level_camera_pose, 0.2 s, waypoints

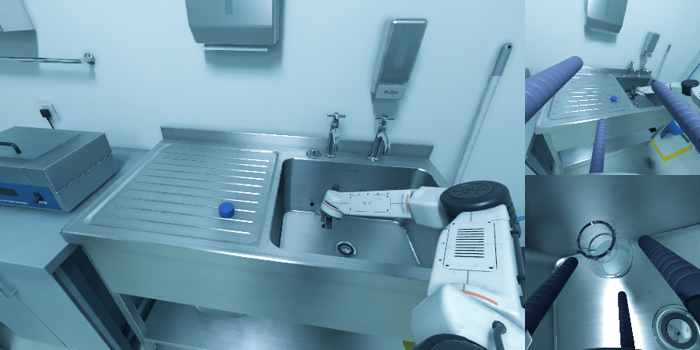R 266 727 793, 7 75 65, 90 -33 28, 103. L -373 158 243, 47 7 88, 81 -41 -41, 116. Camera 805, 0 56 83, 100 0 0
R567682448507575565590467528103 L407539311547507588581459459116

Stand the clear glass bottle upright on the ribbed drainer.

R567686451507575566590467528103 L407539311548507588581459459116
